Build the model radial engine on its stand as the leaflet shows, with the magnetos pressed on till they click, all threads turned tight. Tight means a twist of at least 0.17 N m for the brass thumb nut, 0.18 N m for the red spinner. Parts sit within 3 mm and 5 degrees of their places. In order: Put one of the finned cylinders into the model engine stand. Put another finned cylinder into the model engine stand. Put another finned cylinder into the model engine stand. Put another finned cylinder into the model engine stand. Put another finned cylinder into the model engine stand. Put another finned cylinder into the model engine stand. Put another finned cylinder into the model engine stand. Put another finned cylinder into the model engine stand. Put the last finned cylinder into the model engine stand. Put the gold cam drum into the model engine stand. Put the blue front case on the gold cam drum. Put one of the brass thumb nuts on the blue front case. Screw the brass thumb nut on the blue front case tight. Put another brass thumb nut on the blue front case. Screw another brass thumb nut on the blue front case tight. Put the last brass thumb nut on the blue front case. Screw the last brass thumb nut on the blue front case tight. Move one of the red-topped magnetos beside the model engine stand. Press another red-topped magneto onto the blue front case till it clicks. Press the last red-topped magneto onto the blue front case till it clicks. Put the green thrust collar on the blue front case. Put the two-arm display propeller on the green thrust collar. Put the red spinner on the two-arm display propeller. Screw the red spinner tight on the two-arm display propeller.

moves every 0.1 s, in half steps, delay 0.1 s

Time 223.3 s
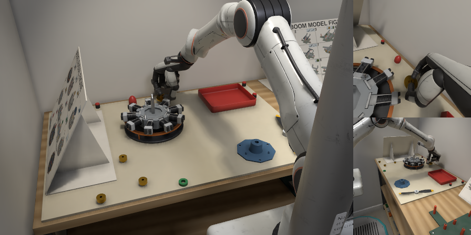C531 R483644532486599492438497578006t524546654i526584656m509561594r486558584l470558576e546540423

R494434460498492500500
R493434446498488500500m500502498r500502498l500501498
R491436432500486500500
R490440419500484500500
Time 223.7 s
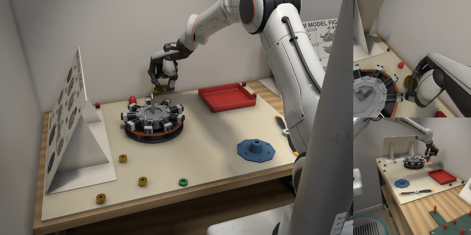C531 R482630524487599492434497575007t524546654i526584656m509562590r486559581l469559573e548530416

R488444409498482500500m500501499r499502499
R486448407496482498500
R488454413496482498500
R490464421496482500500
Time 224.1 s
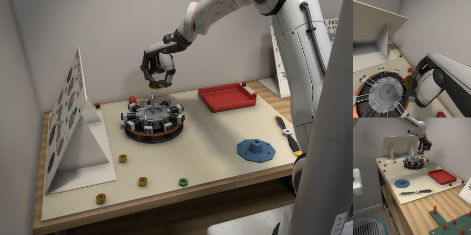C531 R479618505488599491425497566007t524546654i526584656m509564589r485561579l469560572e550518403

R491480434498486500500
R496500456498490500500
R499516476
R500520492
